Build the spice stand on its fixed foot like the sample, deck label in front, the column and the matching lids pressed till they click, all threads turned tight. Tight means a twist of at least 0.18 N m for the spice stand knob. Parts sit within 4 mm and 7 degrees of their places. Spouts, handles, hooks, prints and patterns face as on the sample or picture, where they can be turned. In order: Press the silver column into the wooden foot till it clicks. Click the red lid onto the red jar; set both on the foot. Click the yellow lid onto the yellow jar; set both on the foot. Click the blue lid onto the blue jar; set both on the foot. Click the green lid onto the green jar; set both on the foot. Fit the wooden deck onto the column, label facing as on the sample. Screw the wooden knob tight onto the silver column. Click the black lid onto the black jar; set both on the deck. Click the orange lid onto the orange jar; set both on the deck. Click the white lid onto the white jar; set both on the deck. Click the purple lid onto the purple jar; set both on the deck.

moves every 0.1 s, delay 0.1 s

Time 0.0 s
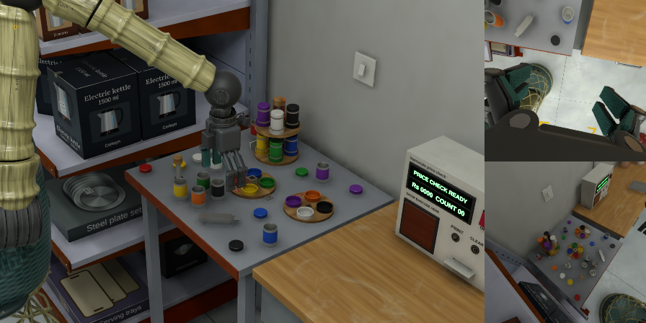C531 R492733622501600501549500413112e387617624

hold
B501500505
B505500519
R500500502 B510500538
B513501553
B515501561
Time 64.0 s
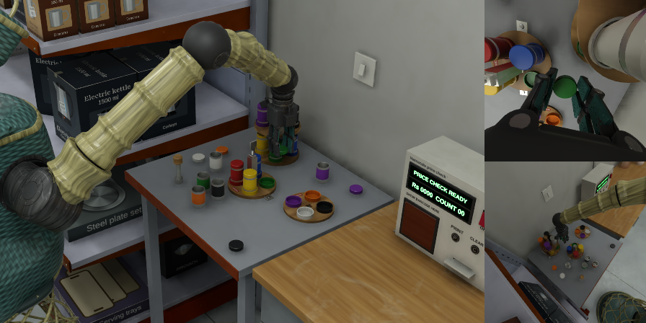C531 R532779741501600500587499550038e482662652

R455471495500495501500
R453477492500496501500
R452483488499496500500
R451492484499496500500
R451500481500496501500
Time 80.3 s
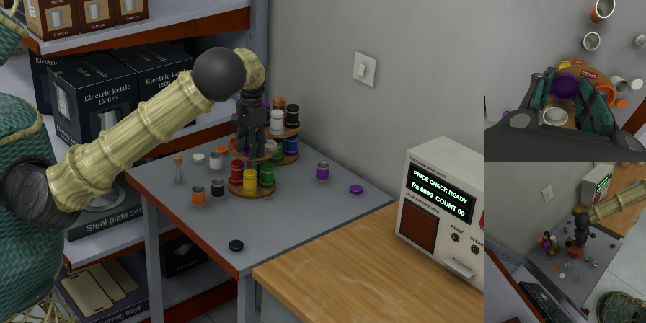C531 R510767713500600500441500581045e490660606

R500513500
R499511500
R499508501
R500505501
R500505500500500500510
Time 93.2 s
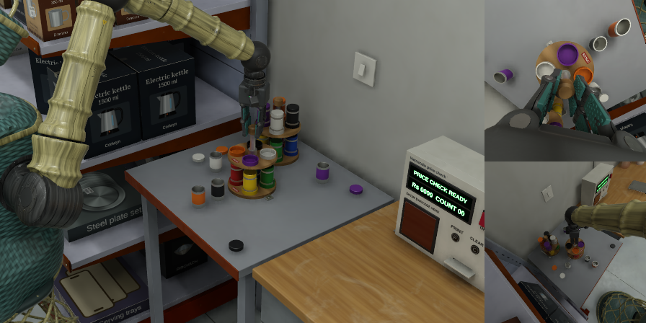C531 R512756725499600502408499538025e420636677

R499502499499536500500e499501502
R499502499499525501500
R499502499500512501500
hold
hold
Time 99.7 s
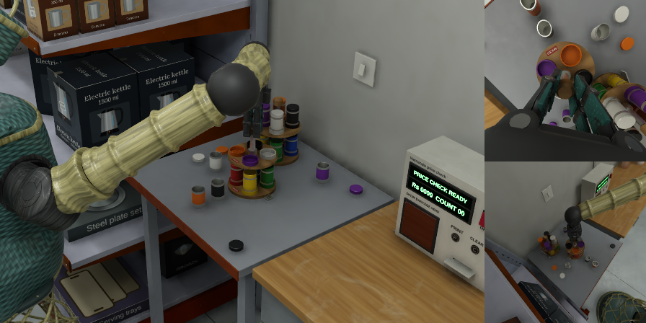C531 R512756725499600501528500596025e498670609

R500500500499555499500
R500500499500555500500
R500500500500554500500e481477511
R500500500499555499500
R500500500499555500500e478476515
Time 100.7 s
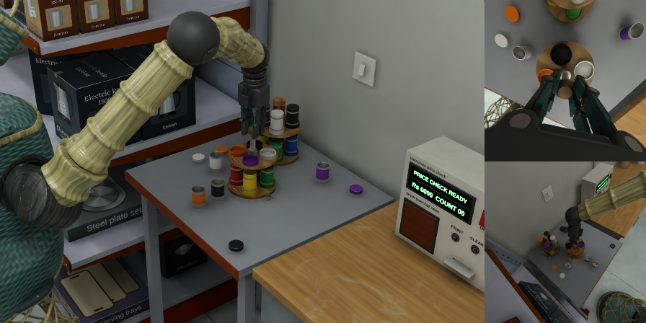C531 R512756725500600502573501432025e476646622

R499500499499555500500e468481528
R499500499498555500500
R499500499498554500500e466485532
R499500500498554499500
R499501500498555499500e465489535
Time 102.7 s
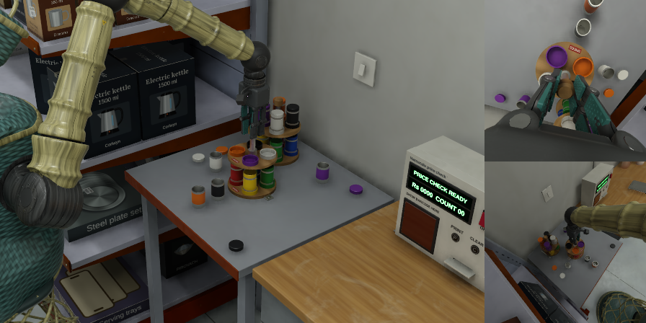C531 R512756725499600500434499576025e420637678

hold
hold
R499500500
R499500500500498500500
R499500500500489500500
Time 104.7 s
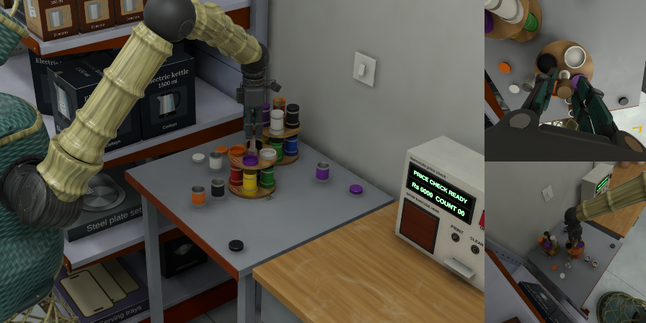C531 R512756724501600500521500402036e462637634

R499500501500446500500
R500500500500446501500
R499500500500445501500e530524478
R499499500500446500500
R499500500500446500500e526525482
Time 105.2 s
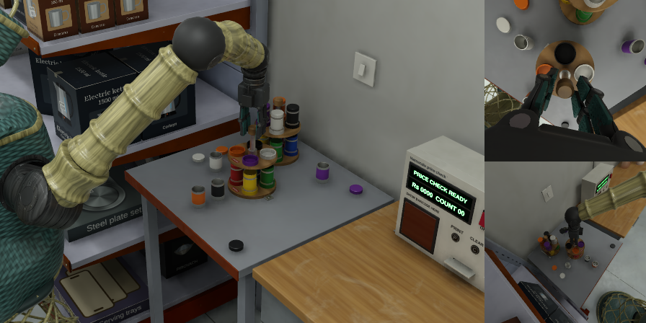C531 R512756724500600501594500466036e479648620

R500500501500445500500
R500501500500445501500
R500500500500446501500e521524488
R499500500500446500500
R499500501500445500500e518523490
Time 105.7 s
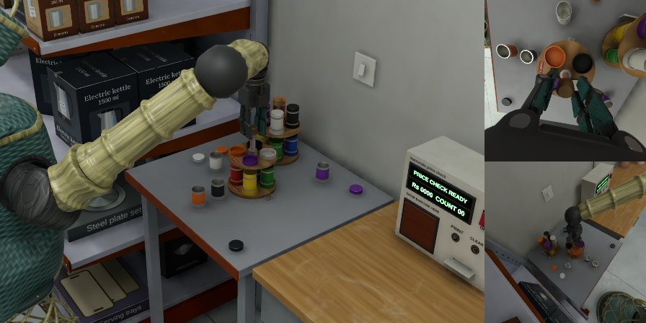C531 R512756724499600500579500562036e491661612

R499499501500446500500
R500500500500445500500e515522493
R500500500500446500500
R499500500500446500500e512520495
R499500500500445501500
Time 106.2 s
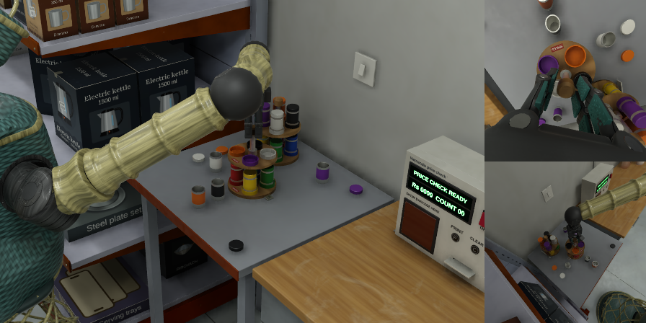C531 R512756724500600500490500599036e499672608

R499500501500445501500
R500500501500445500500e510517497
R499500500500447500500
R499500500500456500500
R499500500500467500500e505510499
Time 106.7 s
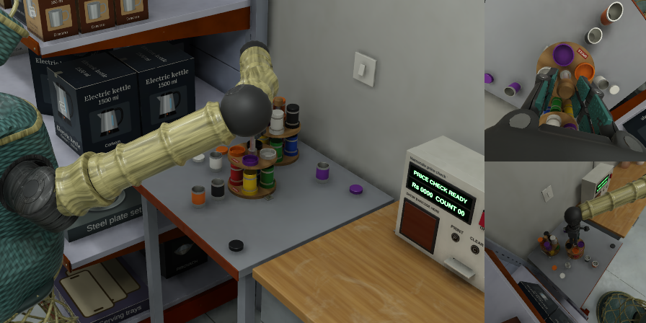C531 R512756724500600500411500546036e505681606

R499499500500481500500
hold
hold
R500500501500501500463
hold
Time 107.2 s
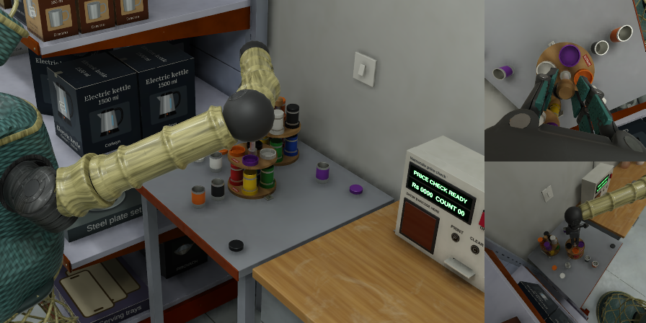C531 R512756724500600500403500524036e506684606

hold
hold
R500500500500501500500
R500500500500510500500
R500500500500522499500
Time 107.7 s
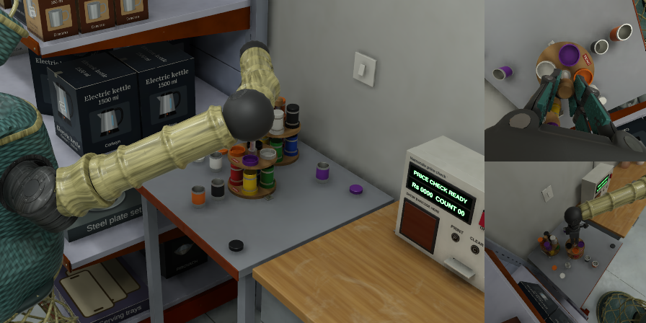C531 R512756725499600500403500526025e506684606

R500500500500536499500e495491502
R500500500500548500500
R500500500500554500500
R500500500499554499500e491483504
R500500500499554499500
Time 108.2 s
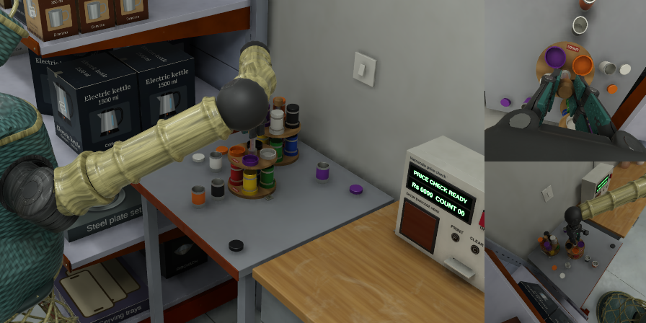C531 R512756725499600500450499587025e503678607

R500500500500554500500
R500500500499555500500e488481506
R500500500499555500500
R500500500499555500500e486480507
R500500500499555499500
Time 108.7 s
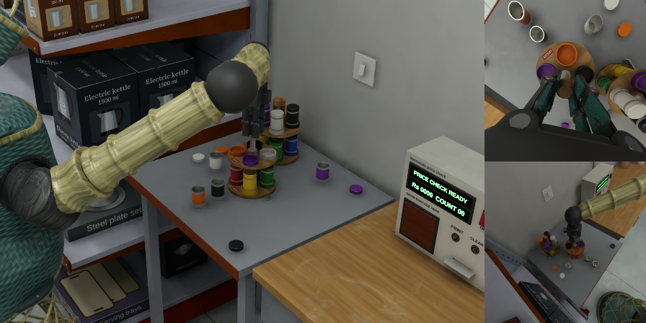C531 R512756725499600501547499588025e497668609

R500500500499554499500e483478511
R500500500499554500500
R500500500499555500500
R500500500499555500500e478475515
R499500500499555500500
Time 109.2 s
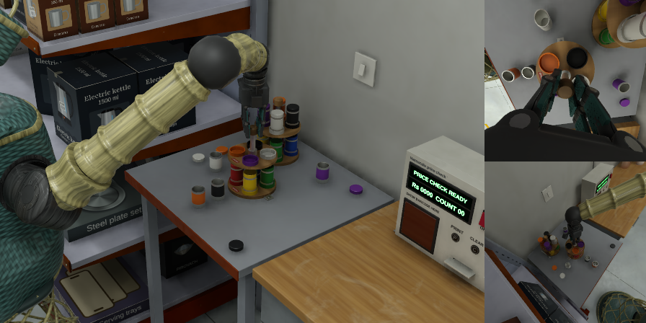C531 R512756725500600501600500506025e488656614

R500500500499554500500e475476519
R500500500499554500500
R500500500499555499500e471478523
R499500499498555499500
R500500499498554500500
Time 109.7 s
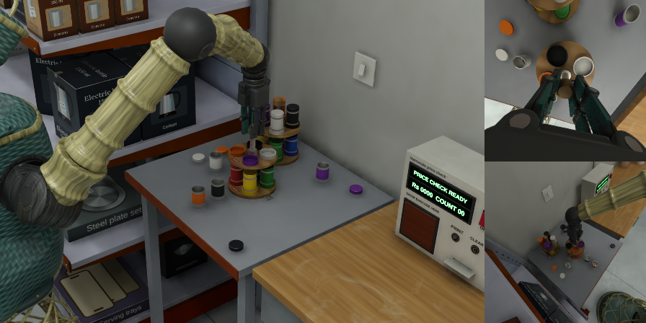C531 R512756725500600502558501419025e474644624

R500500500499554499500e466481530
R499500500498554499500
R500500499498555499500
R500501499498555499500e465488534
R499501499498554499500
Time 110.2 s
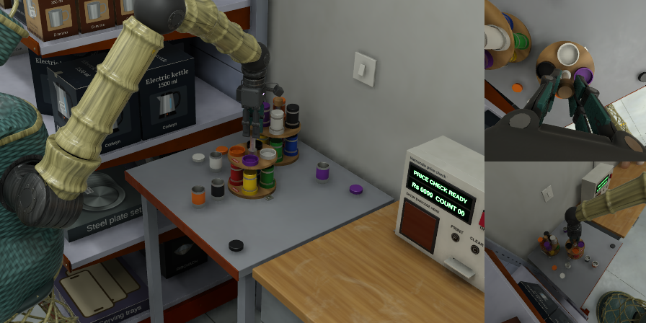C531 R512756725500600501462501408025e456635639

R499501499499554500500
R499501499499555500500e465497537
R499501499498555500500
R499501499498554500500e466502538
R499501499498555500500
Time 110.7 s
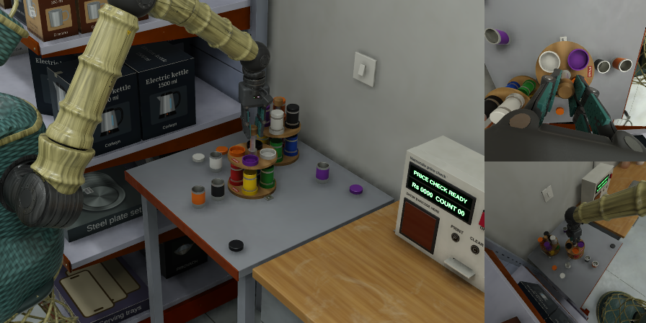C531 R512756725500600501401500483025e439632656

R499501499498555500500e467508539
R499501499498553500500
R499501499498544500500
R499501499498532499500e482508523
R499501499498518499500
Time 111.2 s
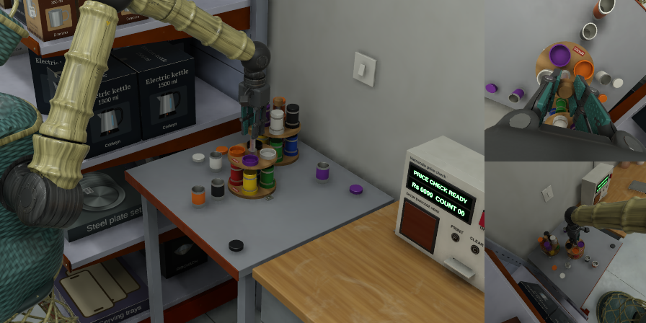C531 R512756725499600501427499568025e423635674

R500501499499507500500
hold
R499501499
R499501499499499500512
hold
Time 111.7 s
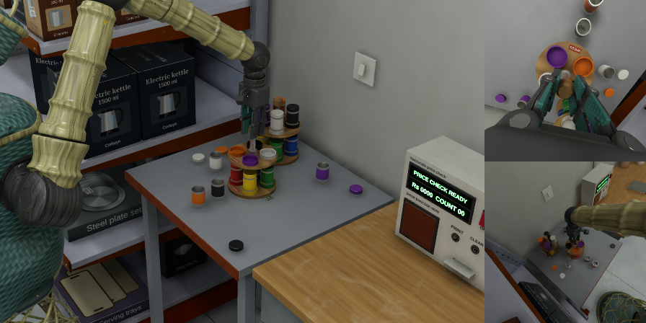C531 R512756725500600501435499576025e421636676

hold
hold
R499500500500498500500
R500500500500490500500
R500499500500478500500
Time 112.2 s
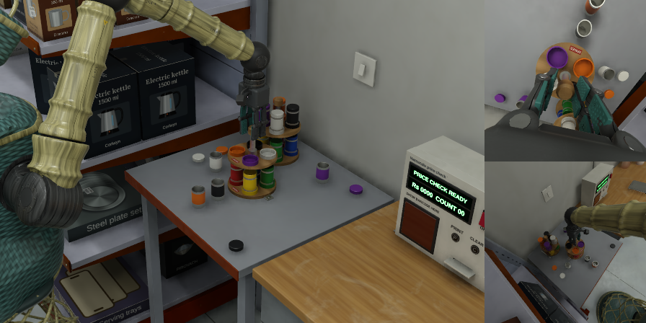C531 R512756724500600500432500574037e421636677

R500499500500464500500
R500500500500453500500
R500500500500448500500e530492466
R500499500500447501500
R500499500501447501500
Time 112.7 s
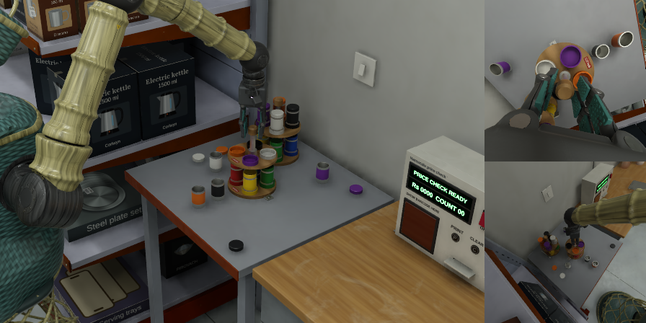C531 R512756725500600499400500506037e431633665

R500500500501447501500
R499500500500447500500e533501465
R500499500500447500500
R500499500500446501500
R500500500500446501500e535510467
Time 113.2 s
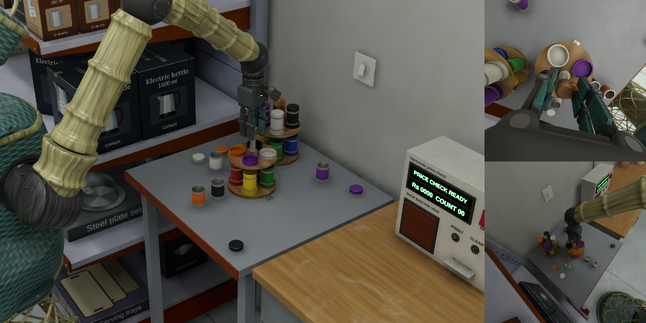C531 R512756724501600500441500419037e448633647

R500500501500447501500
R500499500501447500500
R499499500501447500500e533516470
R499500500500447501500
R500501500500447501500
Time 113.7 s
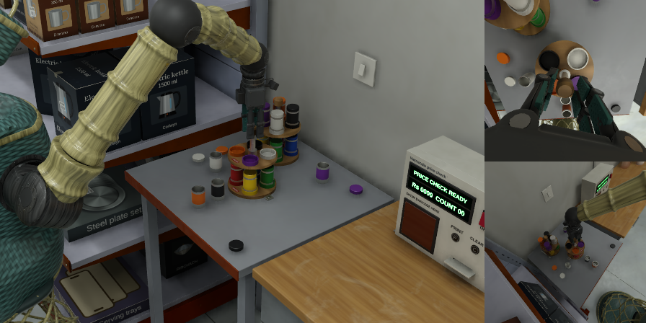C531 R512756724501600500536500407037e466639630

R500500501500447500500e530522477
R499499500500447500500
R500499500500446500500
R500501500500446500500e526525482
R500500501500447500500
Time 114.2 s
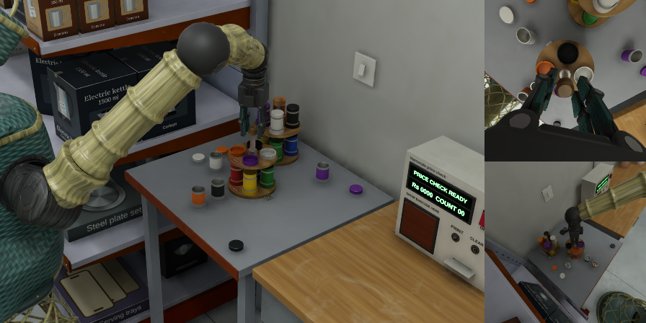C531 R512756724500600500598500479037e482650618

R500500500500447501500
R499499500500446501500e521524488
R499500501500446500500
R500500501500447500500e517522491
R499500500500447500500
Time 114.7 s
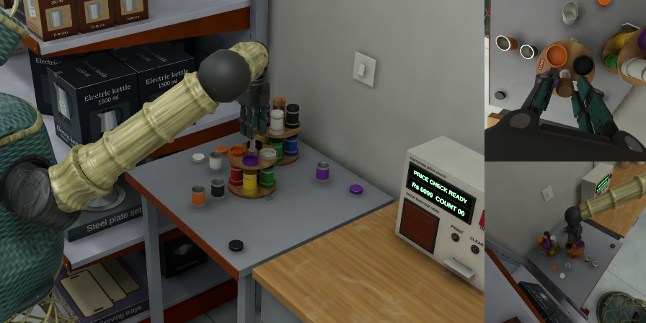C531 R512756724500600500571500571037e493663611

R499500500500446500500e515522493
R499500500500446500500
R500500500500447501500
R499500500499447501500e512519496
R499500501500448500500
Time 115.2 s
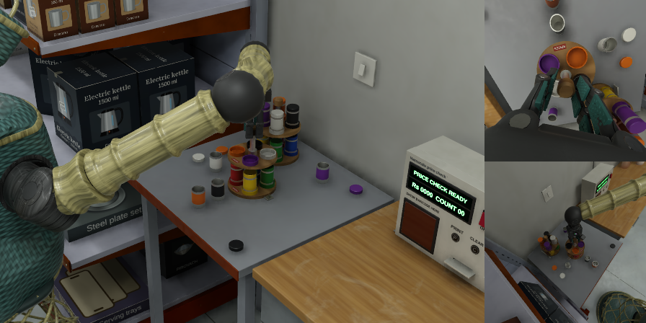C531 R512756724499600500480500598037e500674608

R500501500500456500500
R500500500500468500500
R499499500500482500500
hold
R499499501500499500500
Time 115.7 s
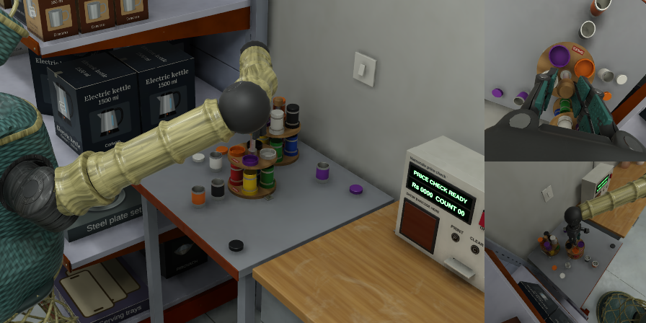C531 R512756724500600500428500569037e504680606

R499500501500500500463
Re501503499
R500500500
hold
R500499500500502500500
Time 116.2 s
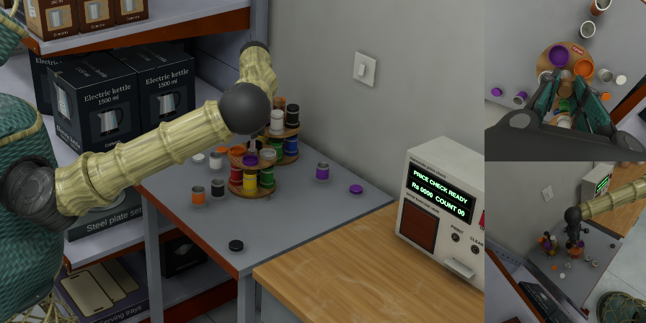C531 R512756725499600500428500569025e504680607

R500499500500510500500
R500499500500521500500
R500500500500535500500e495490502
R500500500500547499500
R500500500500552499500e490483504
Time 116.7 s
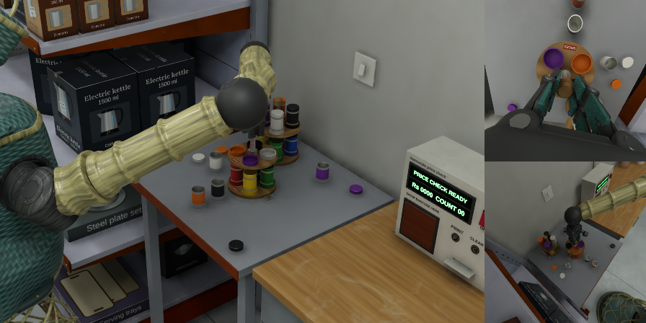C531 R512756725499600500460500592025e503678607

R500500500500554500500
R500500500499554500500e488482505
R500500500499553499500
R500500500499553499500e486480507
R500500500499553500500
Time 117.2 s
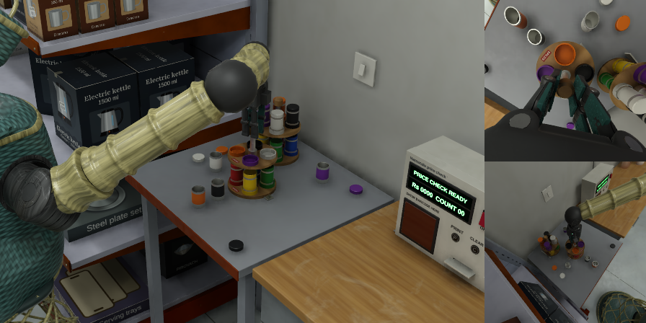C531 R512756725499600501554500584025e497668609

R500500500499554500500
R500500500499554500500e481477511
R500500500499553499500
R500500500499553499500e479477514
R500500500499553499500
